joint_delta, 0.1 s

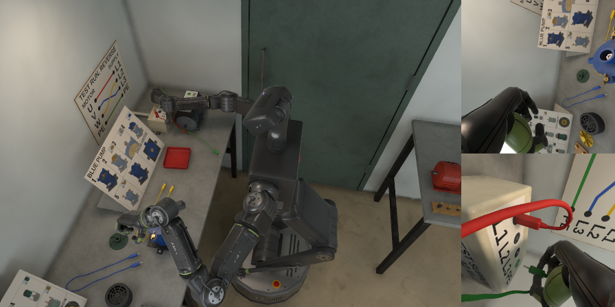R joints 61 34 -55 59 -4 -69 5, 676 -479 935, 0 -89 -46, 100 1 -2, 1, tips 18 36 106, 18 59 108, 7 45 62, -10 43 55, -22 42 50. L joints 60 69 -14 117 65 -101 -14, 442 417 1171, 28 50 -82, -87 49 0, 8, tips 17 -30 106, 18 -64 108, 6 -43 75, -10 -40 66, -21 -39 60. Torso joints 406. Base. Camera -5 792 2220, 15 -59 -80, -98 -21 -3

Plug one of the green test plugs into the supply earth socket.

R497499500500498502505499t501509496i502491494m500500500r500500501l501499501 L500500500500500500500499t500500500i500500500m500500500r500499500l499500499
